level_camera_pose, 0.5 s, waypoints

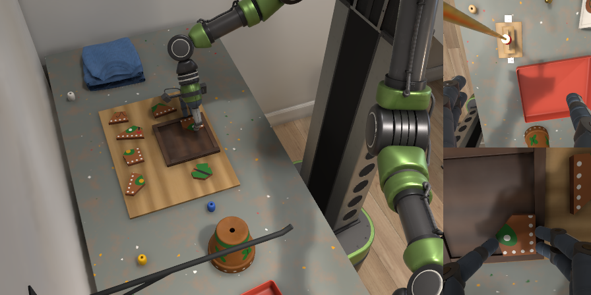R -87 1117 1024, -1 100 2, -37 -2 93, 47, tips 0 -33 146, 12 32 147, -12 31 147. L 243 905 269, -2 100 0, -98 -2 -22, 126, tips 0 75 145, 12 -74 147, -12 -74 147. Base. Camera 1164, 0 77 63, 100 0 0
R478779506499600502463498593047t500500500i500500500m500500500 L561726317498600500402498478126t500500500i500500500m500500500 B500500500

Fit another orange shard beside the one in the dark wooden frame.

R433775500500600501489499599051t500498500i500502500m500503500
